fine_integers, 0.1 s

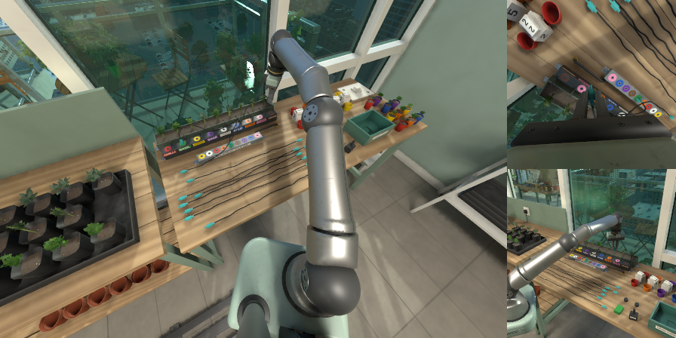R 713 228 201, 2 9 -100, -99 13 0, 13. Base. Head 11 56. Camera 2 165 669, 55 11 -83, 20 -98 0
71292,22751,20075,-20242,23064,879,1319,0,0,0,2001,9767

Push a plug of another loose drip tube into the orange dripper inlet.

71699,25615,21435,-16872,23657,2258,20,-8,8,-1,2027,9763
